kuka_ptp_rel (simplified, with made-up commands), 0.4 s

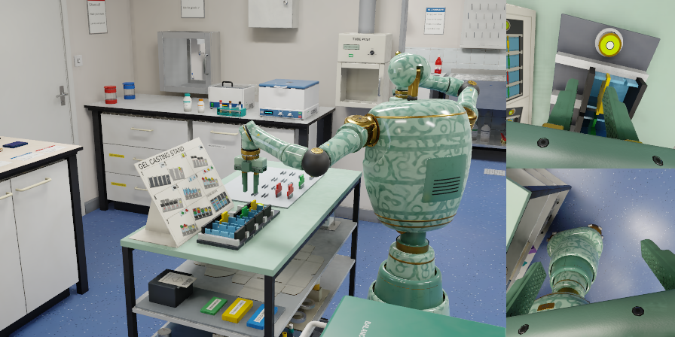R joints 119 51 -89 115 -113 124 -156, 409 -216 237, 0 0 -100, 0 -100 0, 110. L joints 113 129 -93 109 128 -127 -22, 156 628 105, 0 0 -100, -73 -69 0, 30. Torso joints 328. Base. Camera -1635 1361 741, 89 -37 -28, -38 -92 0

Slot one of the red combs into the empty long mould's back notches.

R: PTP_REL {A1 0.04, A2 0.01, A3 0.00, A4 -0.03, A5 0.01, A6 0.03, A7 -0.05}
L: PTP_REL {A1 -3.53, A2 -7.81, A3 -1.63, A4 11.96, A5 0.23, A6 5.46, A7 16.87}
